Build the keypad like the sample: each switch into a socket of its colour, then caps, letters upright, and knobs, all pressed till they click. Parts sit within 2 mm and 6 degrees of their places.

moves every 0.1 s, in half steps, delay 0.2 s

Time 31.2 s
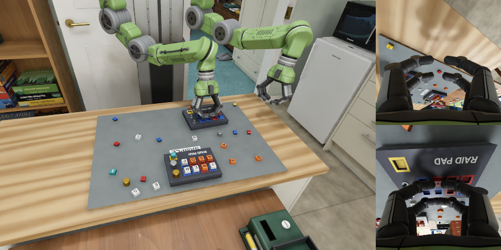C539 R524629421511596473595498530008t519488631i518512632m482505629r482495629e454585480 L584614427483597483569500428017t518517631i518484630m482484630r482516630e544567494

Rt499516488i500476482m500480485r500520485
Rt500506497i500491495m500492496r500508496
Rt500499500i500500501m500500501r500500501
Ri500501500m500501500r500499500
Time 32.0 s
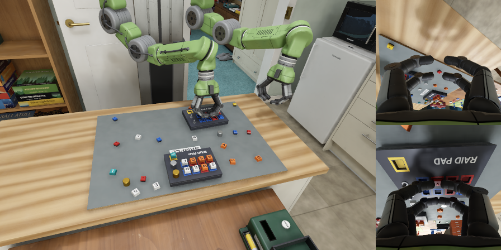C539 R524629421511596472595498530011t519486631i518513632m482507630r482493630e454585480 L584614427483597483569500428017t518517631i518484630m482484630r482516630e544567494

R498498502t500498500i500502499r500493501
Ri500500499m500504500
Rt500502500
Rm500501501r500499500
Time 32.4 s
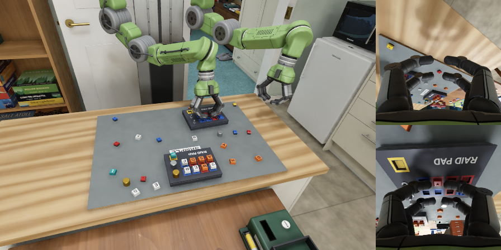C539 R524630421511595472595498530020t519481631i518517631m482515630r482485630e453585480 L584614427483597483569500428017t518517631i518484630m482484630r482516630e544567494

R498494502r500499500
R498482502
R491470496500498500500
R464468475500494500500
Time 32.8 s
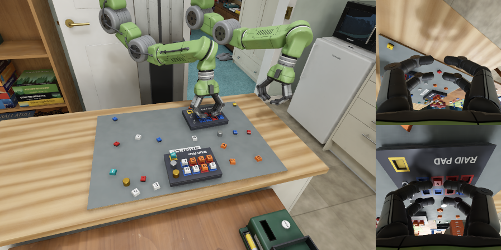C539 R524628421511595472595498530018t519483631i518517631m482516631r482484631e454585480 L584614427483597483569500428017t518517631i518484630m482484630r482516630e544567494

R433476448498490500500
R410488429498488502500
R401496422500488502500
R399502421500486502500
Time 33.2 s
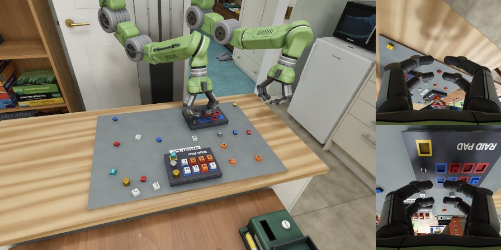C539 R512623411513595472593498536018t519483631i518517631m482516631r482484631e448584478 L584614427483597483569500428017t518517631i518484630m482484630r482516630e544567494

R404508426498486502500
R415512435498488502500
R424516442498490502500
R436518451498492502500
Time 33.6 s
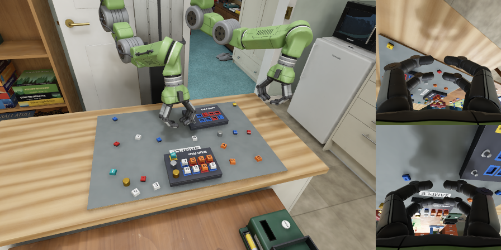C539 R492625395515595474589499545018t519483631i518517631m482516631r482484631e441585474 L584614427483597483569500428017t518517631i518484630m482484630r482516630e544567494

R448522463498494502500
R467528479
R487530493
R496524499
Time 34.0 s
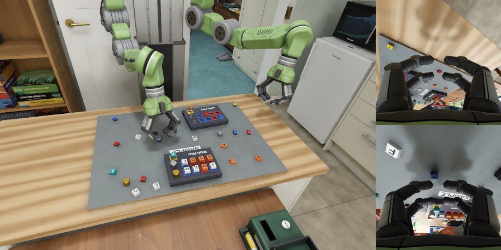C539 R481630387516595473587500550018t519483631i518517631m482516631r482484631e438586472 L584614427483597483569500428017t518517631i518484630m482484630r482516630e544567494

R498514502
hold
R500500502
hold
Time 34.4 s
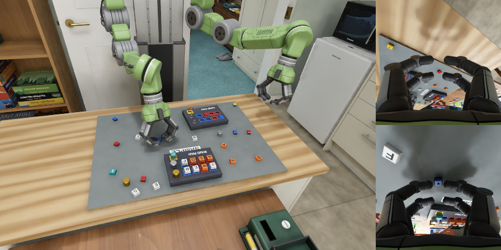C539 R480634386515595473587500550018t519483631i518517631m482516631r482484631e438587472 L584614427483597483569500428017t518517631i518484630m482484630r482516630e544567494

hold
hold
R500498502500496500500t500506500i500495500m500495500r500505500
R500498502500494500500
Ri500495500m500495500r500505500
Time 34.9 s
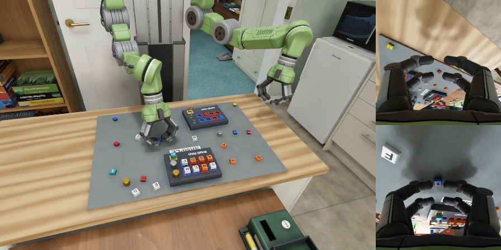C539 R481634386515595473587500550018t519483631i518517631m482516631r482484631e438587472 L584614427483597483569500428017t518517631i518484630m482484630r482516630e544567494

Rt500503500i500495500m500495500r500505500
Rt500499500i500499500m500495500r500505500
Rm500495500r500505500
Ri500500499m500495500r500505500
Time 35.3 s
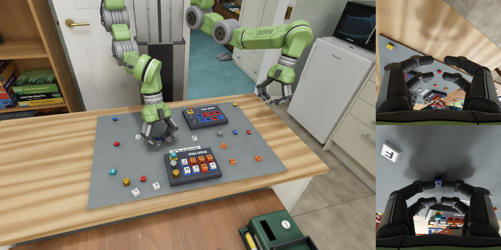C539 R481634386516595474586500552009t519488632i518513632m482510631r482490631e438587472 L584614427483597483569500428017t518517631i518484630m482484630r482516630e544567494

Rt500504498i500494497m500496497r500504498
Rt500507496i500490494m500493494r500507494
R500498502t500506497i500492496m500495496r500505496
R500488502
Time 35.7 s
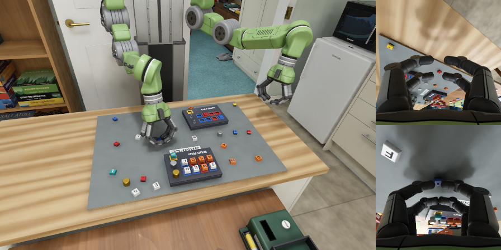C539 R481634386516595474586500552009t519488631i518512631m482506631r482494631e438587472 L584614427483597483569500428017t518517631i518484630m482484630r482516630e544567494

R503476505i500491496
R521468516500504500500m500495497
R547464532500508500500i500490495r500505497
R575464545500510500500
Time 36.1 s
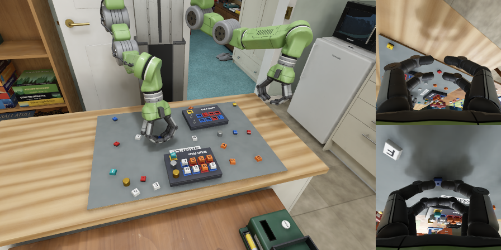C539 R482630387516595473586500551009t519488631i518512631m482506630r482494629e439586472 L584614427483597483569500428017t518517631i518484630m482484630r482516630e544567494

R595470557500514500500t499506496m500494497
R602478563500516500500t499507496r500506497e542486506
R598486562500514500500i500488494m500493496r500507496e544486504
R589492556500512498500t500508495i500487493m500491495r500508495e542488502
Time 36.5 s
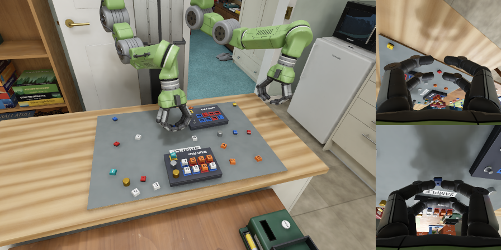C539 R499624397513595472590500543009t518488631i518512631m482506630r482494629e446584474 L584614427483597483569500428017t518517631i518484630m482484630r482516630e544567494

R578496550500512498500t501509494i500486492m500491494r500509494e540490502
R565500543500510498500e536492501
R554504535500508498500m500490494e530492502
R538508526r500510494
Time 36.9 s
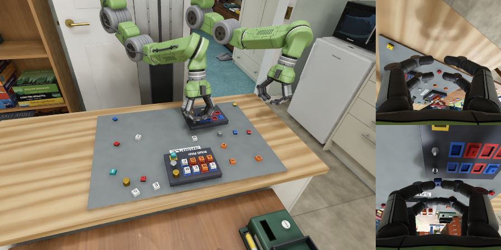C539 R518622409510595471594500534009t519488631i518512632m482506630r482494629e455582475 L584614427483597483569500428017t518517631i518484630m482484630r482516630e544567494

R525512519500502500500t499510494i500485491
R510514510
R502510502m500489493
R498506502500500498500r500511493
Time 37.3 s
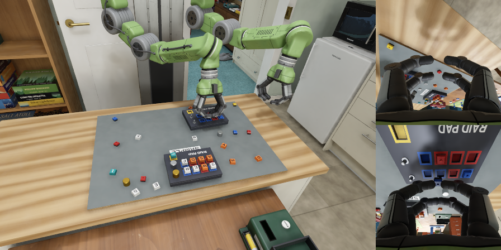C539 R526625414509595471595501531009t519488632i518512632m482506630r482494629e458581476 L584614427483597483569500428017t518517631i518484630m482484630r482516630e544567494

R498500502
hold
hold
hold
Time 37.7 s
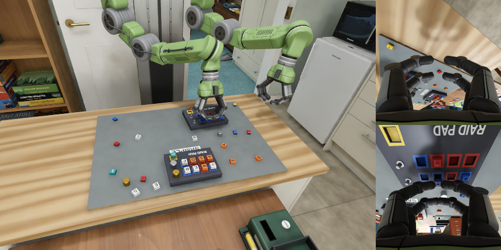C539 R526626414510595471595500531009t518488632i518512631m482506629r482494629e458582476 L584614427483597483569500428017t518517631i518484630m482484630r482516630e544567494

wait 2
R495504503502504502500
R495508505501508506500t501510493i499484490
R497508504
R500506502
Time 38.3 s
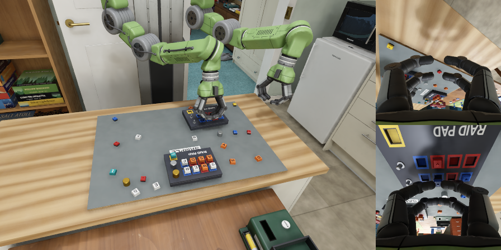C539 R526627414507596471596502528009t518488632i518512631m482506629r482494629e459581475 L584614427483597483569500428017t518517631i518484630m482484630r482516630e544567494

R498506502
R497508504
hold
R498506502502500500500
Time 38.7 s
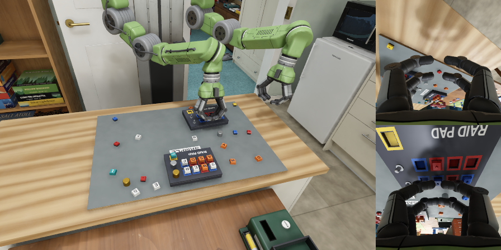C539 R526628414506595471596502528009t519488631i518512631m482506629r482494629e459582475 L584614427483597483569500428017t518517631i518484630m482484630r482516630e544567494

R498502502
hold
hold
R495508503t499515489i499478484m500482487r500518487
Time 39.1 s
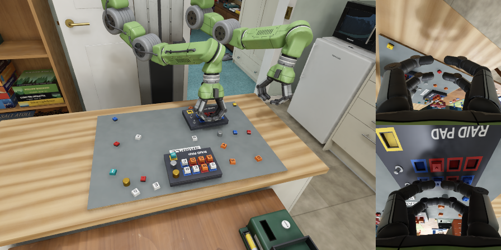C539 R526629414506596472596502528009t519488631i518512631m482506629r482494629e459581475 L584614427483597483569500428017t518517631i518484630m482484630r482516630e544567494

R493516505t499520485i499471477m500476480r500524480
R491522506m500476480
R488528508i499470476
R488532508i499470477
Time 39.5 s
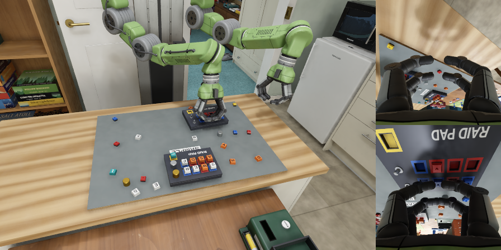C539 R526630414507595471596502528009t518488631i518513631m482505629r482495629e459582476 L584614428483597483569500428017t518517631i518484630m482484630r482516630e544567494

R488534510
R488534510
R488532510
R491522506
R495512505
